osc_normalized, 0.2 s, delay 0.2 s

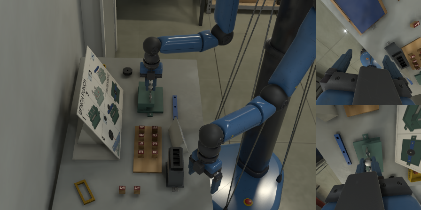R 364 -324 122, 0 0 -100, 75 -66 0, 20. L 594 215 198, 0 0 -100, 0 -100 0, 94. Base. Camera 1353 772 1430, -50 -52 -69, -75 66 4

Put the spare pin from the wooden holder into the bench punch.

[-0.001, 0.000, -0.024, 0.000, 0.000, 0.000, 1.00, 0.000, 0.000, 0.000, 0.000, 0.000, 0.000, -1.00, 0.000, 0.000, 0.000]
